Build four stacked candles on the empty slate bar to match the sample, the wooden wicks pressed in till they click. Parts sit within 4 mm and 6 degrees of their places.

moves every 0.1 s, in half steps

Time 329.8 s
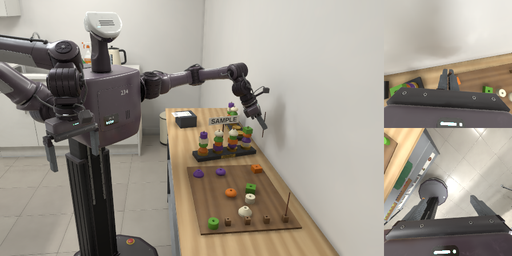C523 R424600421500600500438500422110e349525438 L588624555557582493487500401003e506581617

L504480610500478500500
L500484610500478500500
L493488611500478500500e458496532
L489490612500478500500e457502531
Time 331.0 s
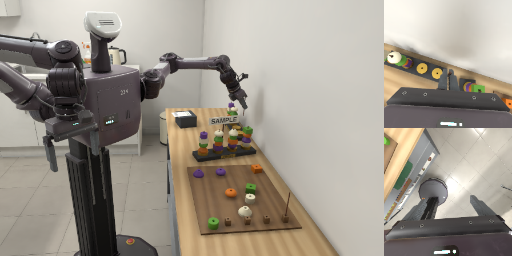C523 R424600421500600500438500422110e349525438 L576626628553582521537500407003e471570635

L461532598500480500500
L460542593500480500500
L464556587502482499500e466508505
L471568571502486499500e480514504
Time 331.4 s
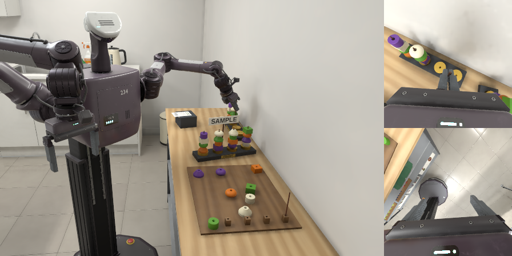C523 R424600421500600500438500422110e349525438 L569637648550582529550500413003e462569636

L479578548500490500500e495516503
L486570528500492500500
L492546511
L494522501
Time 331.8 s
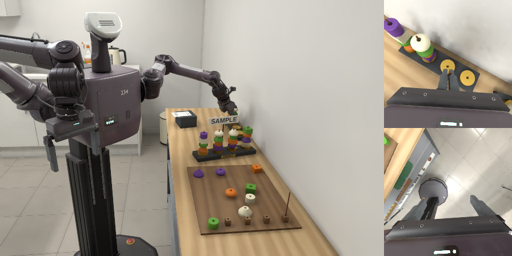C523 R424600421500600500438500422110e349525438 L567650653548582531554500416003e462572637

L496508497
L497502499
L498500501
hold
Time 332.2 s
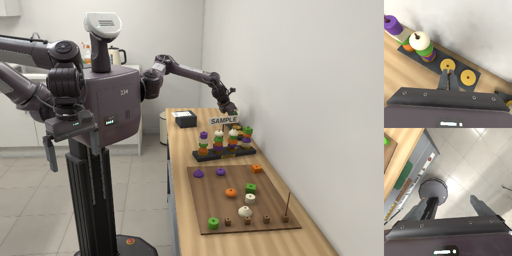C523 R424600421500600500438500422110e349525438 L567652653548582531554500416003e462572637

hold
L497498499
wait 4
L496498497
hold
hold
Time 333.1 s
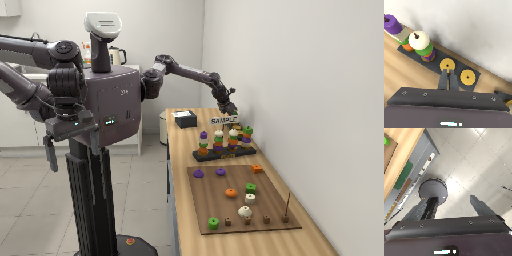C523 R424600421500600500438500422110e349525438 L567652653548582531554500416003e462572637

hold
L512498509
L527500519
L536508523
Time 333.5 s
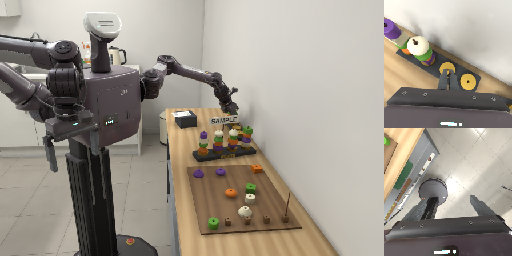C523 R424600421500600500438500422110e349525438 L571652656548582531554500416003e465572636

L535514522
L521518513500500500500
L505520504
L496524500
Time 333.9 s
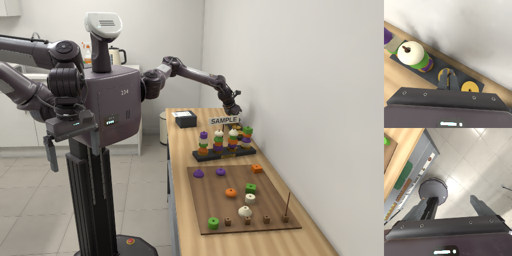C523 R424600421500600500438500422110e349526438 L575657658548582531554500416003e471574635

L495526498
L499526498
L497526499e509512500
L496528497
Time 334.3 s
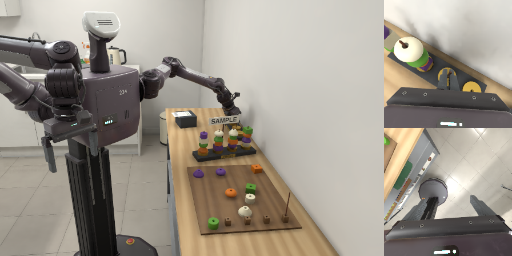C523 R423600420500600500438500422110e350525438 L575660658549581532554500416003e472575635

L497526499497502504500
L499522498
hold
hold
L497512499
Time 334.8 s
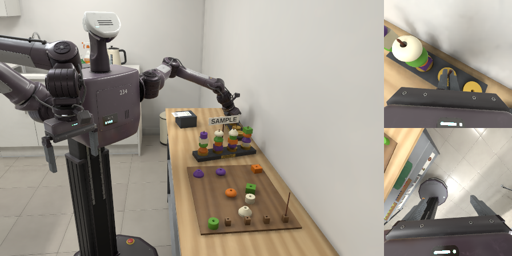C523 R424600420500600500438500422110e349525438 L575660658549581532554500416003e472575635

L497506499
L497500499
L496494497
hold
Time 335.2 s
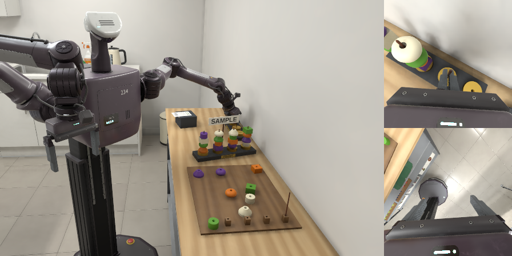C523 R424600421500600500438500422110e349525438 L575660658548582531553500415003e472575635

L496492497
hold
hold
L496492497500500500540
L496492497500500500540
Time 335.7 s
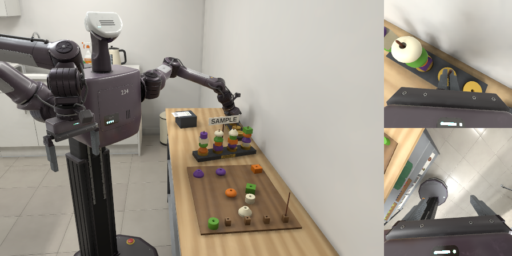C523 R424600421500600500438500422110e349525438 L575660658548582531553501415003e472575635

L496492497500500500540
L496492497499500498540
L496498500500500500540
L498502501500500500528
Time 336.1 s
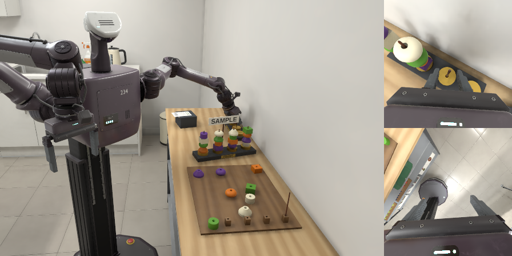C523 R424600420500600500438500422110e349525438 L575659658548582531553500415043e472574635

L498502501
hold
L496494500
L492478498
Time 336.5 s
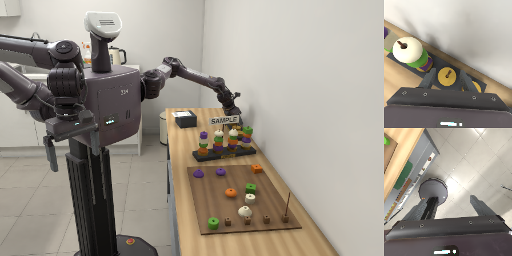C523 R424600421500600500438500422110e349525438 L575659658548582530553500415060e472574635

L489460492
L484434484500502500500
L479414471e468486504
L480408456500506500500e470488503
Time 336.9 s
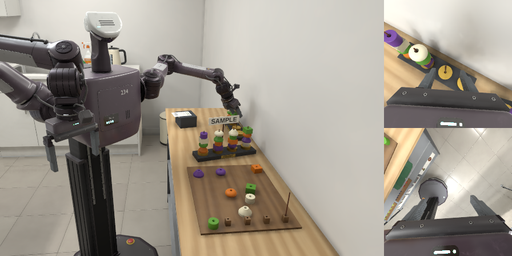C523 R424600421500600500438500422110e349525438 L572644653549582530552500415060e466571636

L483412441500510500500e476492502
L487424427498512501500
L490434416498514501500
L494446407500516500500
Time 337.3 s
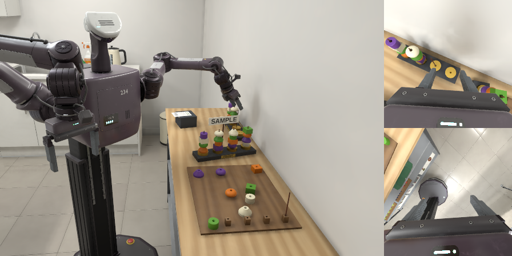C523 R424600421500600500438500422110e349525438 L569628637551582525544500410060e462569636

L496454402500518500500
L498464398500520500500
L501472394500520500500e526482493
L501478392500522500500e533474489
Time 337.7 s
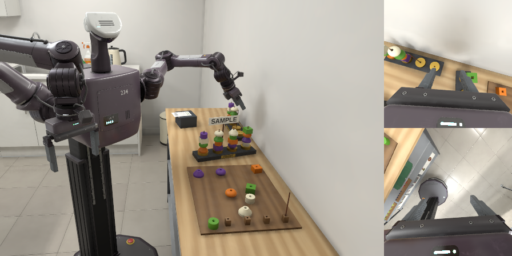C523 R424600421500600500438500422110e349525438 L570621614555582517530500404060e465567635

L500484393500522500500e534476488
L499486391498522501500e536476487
L497492392498522501500e541484487
L492498392499522498500e541486484
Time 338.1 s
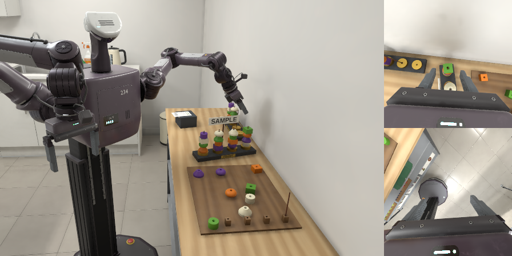C523 R424600420500600500438500422110e349525438 L570619590556582508513500401060e473562632

L488504392499522498500e543492483
L480512394500522500500
L473520398500522500500e548508483
L467532404499520498500e541506484
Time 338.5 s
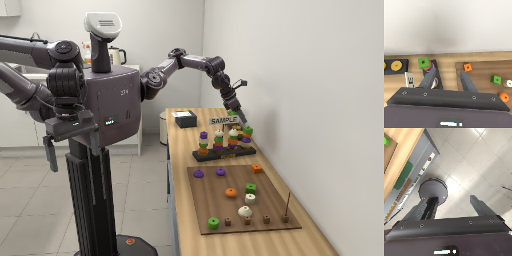C523 R424600420500600500438500422110e349525438 L565623567557582499497501400060e483562629

L461542410500520500500e544516485
L454550418500518500500
L450558427498516501500
L447564433497516499500
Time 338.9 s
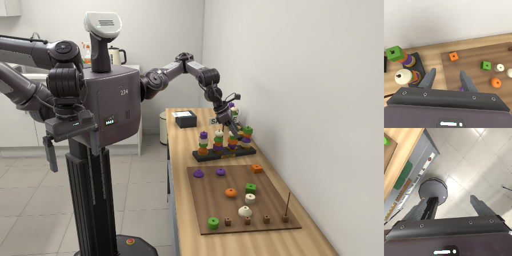C523 R424600420500600500438500422110e349525438 L555635549556582491484500401060e492567625

L445566439499516498500
L444568440500516500500
L447572442500514500500
L453572448500514500500
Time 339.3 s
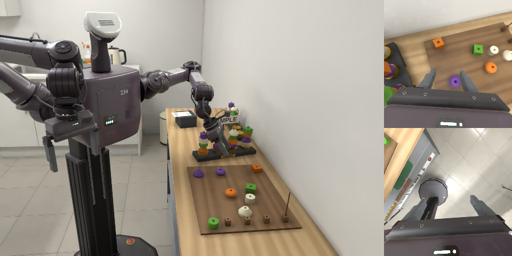C523 R424600420500600500438500422110e349525438 L544651536555582484473500404060e501576621

L460566456500512500500
L472548474
L485530490500502500500
L494516497
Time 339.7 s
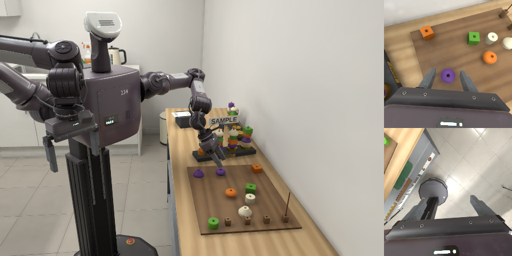C523 R424600420500600500438500422110e349525438 L539660531554582482469500405060e505585617

L497506499
hold
hold
hold
L497512499
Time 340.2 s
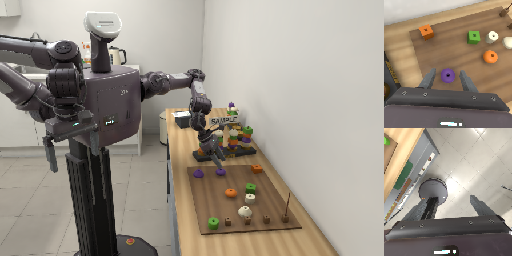C523 R424600420500600500438500422110e349525438 L539661531554582482468500405060e505585617

L499528498
L499540498500502500500
L499544498
L497536499
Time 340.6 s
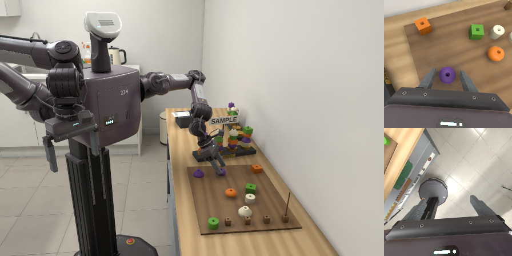C523 R424600420500600500438500422110e349525438 L539669531554582482468500405060e506587617

L498522501
L497508502
hold
hold
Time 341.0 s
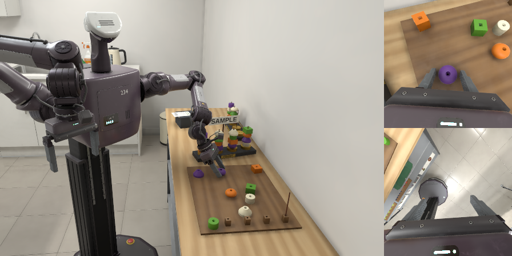C523 R424600420500600500438500422110e349525438 L539672531554582482468500405060e505588617

hold
L498500501500500500460
L498500501500500500460
L498498501500500500460
L498498501500500500460
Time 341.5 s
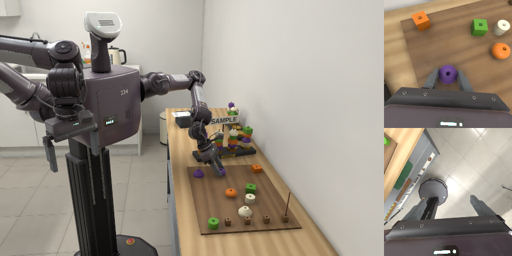C523 R424600420500600500438500422110e349525438 L539672531554582482468500405045e505588617

L498498501499500498460
L498498501499500498490
L498488501500498500490
L501470502500498500490
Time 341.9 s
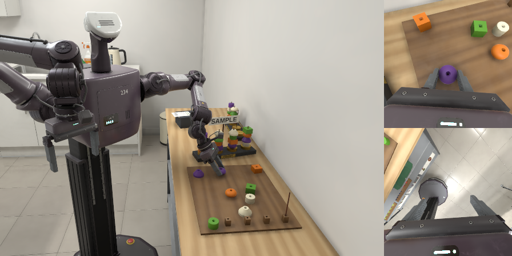C523 R424600420500600500438500422110e349525438 L539671531554582482468500405045e505588617

L511446512500498500500
L525424529500494500500
L537412541500490500500
L541410548500488500500
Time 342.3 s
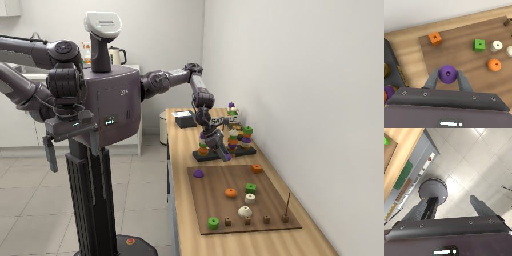C523 R424600420500600500438500422110e349525438 L546654537555582485473500404045e502578620

L545412553500488500500
L548414553500486500500
L549418555500486500500e469474515
L547422561502486499500
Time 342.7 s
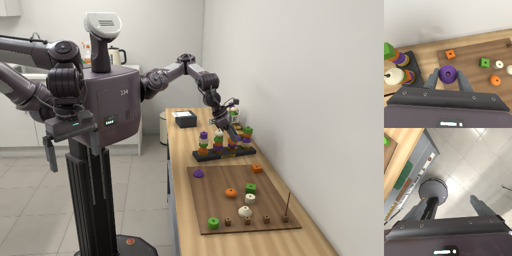C523 R424600420500600500438500422110e349525438 L557635549557582490484500401045e494568624

L543428572502484499500
L537434583500482500500
L531444593500480500500
L524458601500478500500
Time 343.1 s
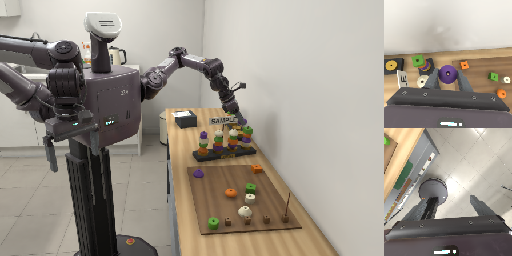C523 R424600421500600500438500422110e349526438 L565622568557582499498500400044e484560628

L518472607500476500500
L510484609502476499500
L503494613502478499500
L499500613499478498500
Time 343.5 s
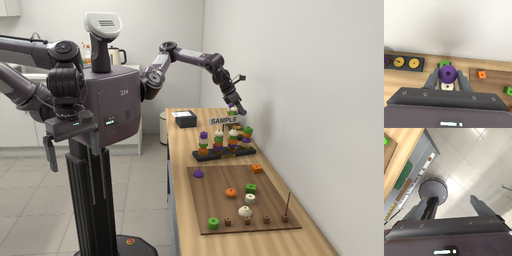C523 R424600420500600500438500422110e349526438 L568620593556582509515500401044e471554630

L494506613499476498500e454494507
L492510612502478499500e462498505
L491512611502478499500
L489514612500476500500
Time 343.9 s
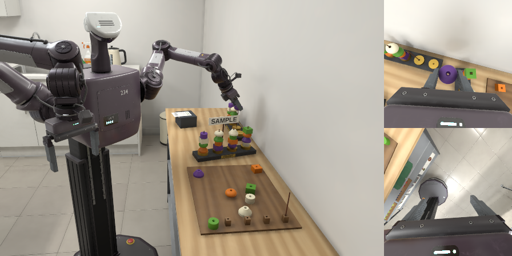C523 R424600421500600500438500422110e349526438 L566623618554582518532500405044e461553632

L491514611500478500500
L491516611500478500500
L489518607502478499500
L489522600502478499500
